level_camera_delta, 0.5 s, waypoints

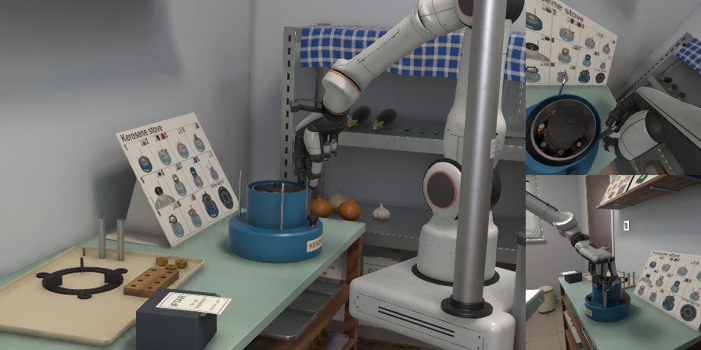R 123 444 2018, -1 100 5, -30 -5 95, 20, tips 22 46 176, 34 88 178, 9 87 177, -14 60 82, -32 59 75. Base. Camera 607, 0 21 98, 100 -2 0

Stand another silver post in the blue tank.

R498477499500500500509t500496501i500504500m500505501r500495510l502497508 B500500500
